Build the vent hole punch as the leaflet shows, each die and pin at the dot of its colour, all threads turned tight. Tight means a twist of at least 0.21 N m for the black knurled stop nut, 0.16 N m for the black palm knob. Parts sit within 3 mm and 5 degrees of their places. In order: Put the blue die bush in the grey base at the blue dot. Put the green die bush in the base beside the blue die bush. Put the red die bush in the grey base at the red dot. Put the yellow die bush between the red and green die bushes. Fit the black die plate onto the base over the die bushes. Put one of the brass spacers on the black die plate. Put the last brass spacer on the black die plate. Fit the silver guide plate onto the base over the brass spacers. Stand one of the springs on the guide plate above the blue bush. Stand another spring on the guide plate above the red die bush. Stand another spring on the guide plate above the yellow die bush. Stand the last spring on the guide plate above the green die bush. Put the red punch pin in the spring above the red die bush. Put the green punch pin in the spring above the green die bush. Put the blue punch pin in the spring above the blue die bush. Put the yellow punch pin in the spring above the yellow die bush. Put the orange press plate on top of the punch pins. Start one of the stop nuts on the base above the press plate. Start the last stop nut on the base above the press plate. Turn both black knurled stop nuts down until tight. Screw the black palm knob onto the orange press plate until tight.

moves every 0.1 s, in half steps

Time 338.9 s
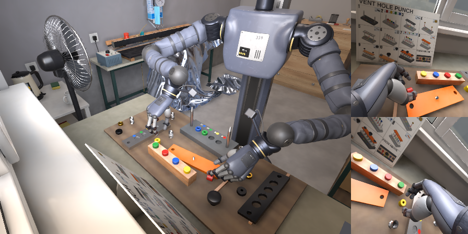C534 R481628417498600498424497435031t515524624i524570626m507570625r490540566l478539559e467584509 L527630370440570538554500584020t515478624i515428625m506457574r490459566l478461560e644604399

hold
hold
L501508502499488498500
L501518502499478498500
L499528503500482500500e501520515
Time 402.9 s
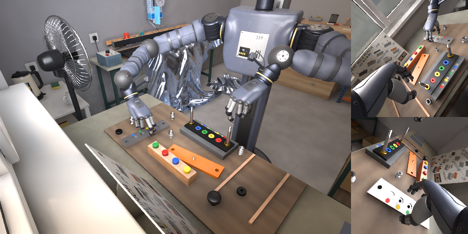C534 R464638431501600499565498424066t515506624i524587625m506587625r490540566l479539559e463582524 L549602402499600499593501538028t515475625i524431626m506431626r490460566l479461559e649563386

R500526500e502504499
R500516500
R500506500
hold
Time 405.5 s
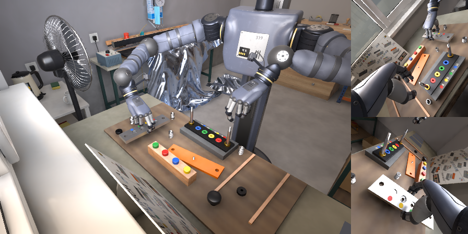C534 R464634431501600499565498424050t515514624i524580625m506579625r490542557l478541551e462580524 L549602402499600499593501538028t515475625i524431626m506431626r490460566l479461559e649563386

hold
hold
R500478500 L515506494
R503454501500502500500 L530512489500498500500
R504434500501514502500 L551520480
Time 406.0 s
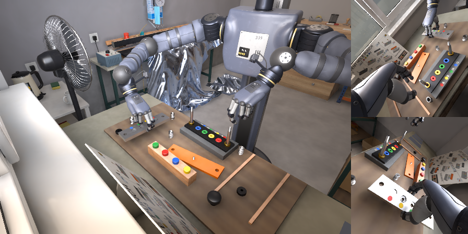C534 R464630431501600499565498424050t515514624i524580625m506579625r490542556l478542551e462578525 L552604401499600499592501538028t515475625i524431626m506431626r490460566l479461559e653563387

R509426500501524502500 L564528476500496500500
R515424499500532500500e491462525 L570530470502496499500
R526426498500536500500 L567530472501496497500
R536440495500536500500 L552524478
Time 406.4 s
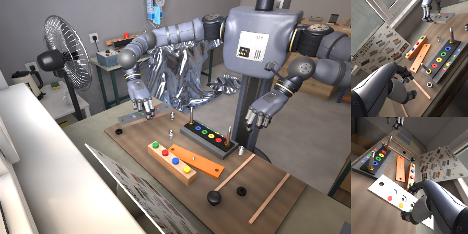C534 R467615431500600499547499412050t515515624i524580625m506579625r490542556l478542551e460571530 L566610395500600500591500541028t515475625i524431626m506431626r490460566l479461559e668565392

R542454494500534500500 L536516486500498500500
R542470494500534500500 L519508493
R539478493500538500500
R546484492499538498500
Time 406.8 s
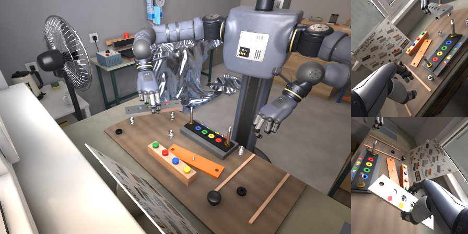C534 R476609429499600499522499403050t515515624i524580625m506579625r490542556l478542551e459568531 L571612393500600500591500541028t515475625i524431626m506431626r490460566l479461559e674565395

R556488491499538498500
R567490490500538500500
R573490489500538500500
R577490487500538500500
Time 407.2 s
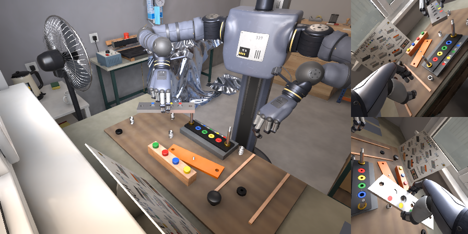C534 R489607427499600499495499400050t515515624i524580625m506579625r490542556l478542551e460567526 L570612393500600500591500542028t515475625i524431626m506431626r490460566l479461559e673565395

R575490488502538499500e507498435
R575490488502538499500e512496424
R575490488500538500500e517496417
R576492490500538500500e524498411
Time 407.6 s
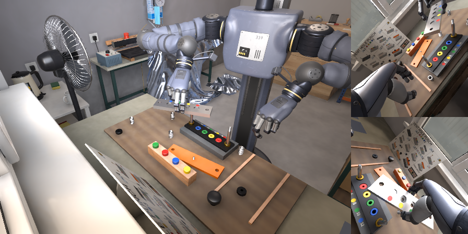C534 R505605425499600499468499405050t515515624i524580625m506580625r490542556l478542551e462567511 L570612393500600500591500542028t515475625i524431626m506431626r490460566l479461559e673565395

R575492488500538500500
R575492488502538499500
R575492488502538499500
R565494491500536500500e548484414
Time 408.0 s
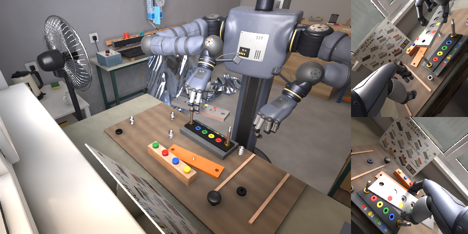C534 R521604422499600500443500418050t515515624i524580625m506580625r490542556l478542551e471568491 L570612393500600500591500542028t515475625i524431626m506431626r490460566l479461559e673565395

R553498493500532500500e543472430
R531510495500524500500e527468457
R517522498502516499500t501532492r500501499e515480477
R506520499500508500500e506484490
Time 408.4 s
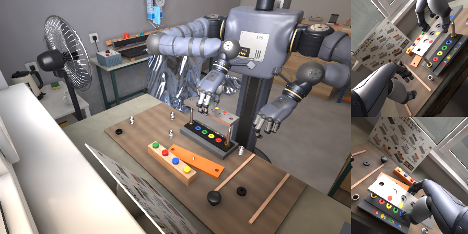C534 R529607421499600500429500430050t516514624i524580625m506579625r490542556l478542551e477563480 L571612393500600500591500542028t515475625i524431626m506431626r490460566l479461559e673565395

R503510501500504500500e505482493
Re501486497
R501498502 Le500500500
hold
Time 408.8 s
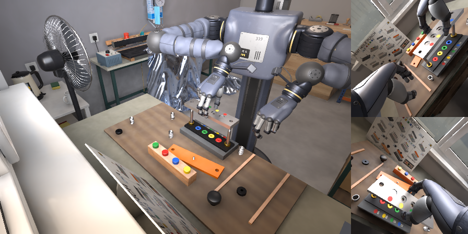C534 R529609421499600501427500431050t514515624i524579625m506580625r490543556l478542551e478560479 L571612393500600500591500542028t515475625i524431626m506431626r490460566l479461559e673565395

hold
hold
hold
R502502499500502500500
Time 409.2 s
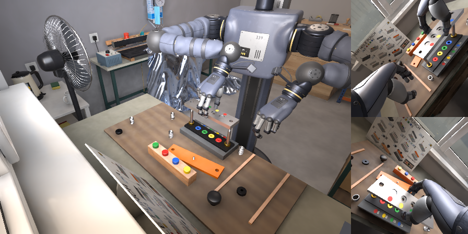C534 R529609421499600501427500431050t514515624i524579625m506580625r490543556l478542551e478560479 L570612393500600500591500542028t515475625i524431626m506431626r490460566l479461559e673564395

R502506499e503494496
R502510499498502501500e501488497
R500510500e499486498
R501514502e502496499
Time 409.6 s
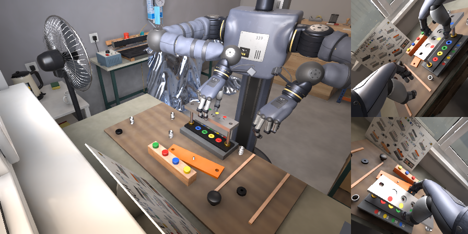C534 R529612421499600500426499432050t514515624i524579625m506580625r490543556l478542551e478558479 L570612393500600500591500542028t515475625i524431626m506431626r490460566l479461559e673565395

R501516502t503532492e500506500
R501518502e500510500
R500520500e500510500
R500522500
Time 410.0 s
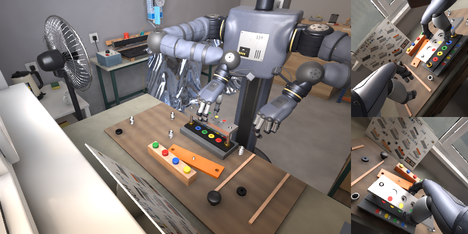C534 R529616421499600500426499432050t515515624i524579625m506580625r490543556l478542551e478560479 L570612393500600500591500542028t515475625i524431626m506431626r490460566l479461559e673564395

R501528502
R501536502
R500540500
R500538500
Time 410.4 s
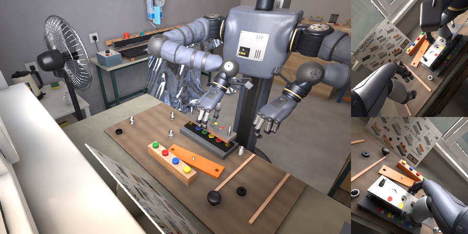C534 R529625421499600500426499432050t515515624i524579625m507580625r490543556l478542551e479565478 L570612393500600500591500542028t515475625i524431626m506431626r490460566l479461559e673564395

R500530500
R501522502
R501514502
R500508500
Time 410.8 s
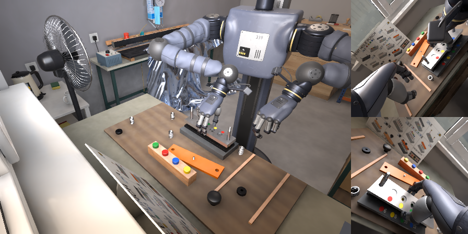C534 R529630421499600500426499432050t515515624i524579625m507580625r490543556l478542551e479568479 L570612393500600500591500542028t515475625i524431626m506431626r490460566l479461559e673564395

R500504500
Rt504532492
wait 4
R501496502
hold
hold
Rt503525495i499487498m499487497
Rt501509499i500496500m500496499
Rt500499500i500501500m500501500
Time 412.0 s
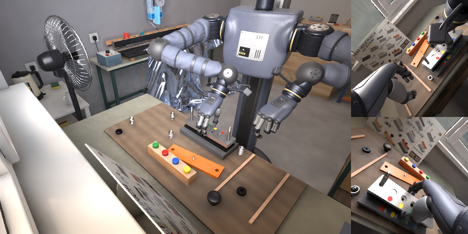C534 R529630421499600500427499432051t515514624i524580625m506580625r490543556l478542551e479569479 L570612393500600500591500542028t515475625i524431626m506431626r490460566l479461559e673564395

Rt500498500i500502500m500502500
Rt500497500i500503500m500503500
Rt500497500i500504500m500504500
Rt500494500i500506500m500505500r500498504l500499502
